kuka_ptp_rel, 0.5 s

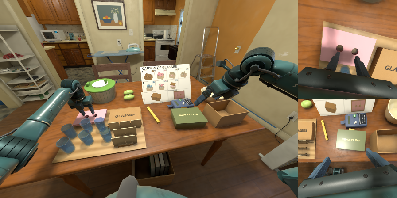R joints 72 79 -52 121 -94 88 28, 431 -335 1009, 41 9 -91, 22 -97 1, 110. L joints 62 24 -38 55 -136 97 13, 628 287 838, 12 -1 -99, 0 -100 1, 46. Torso joints 329. Base. Head -9 36. Camera 116 -14 1273, 80 -13 -58, -16 -99 0

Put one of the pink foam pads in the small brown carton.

L: PTP_REL {A1 8.86, A2 -9.38, A3 -3.06, A4 -28.22, A5 -0.89, A6 -6.03, A7 -9.43}
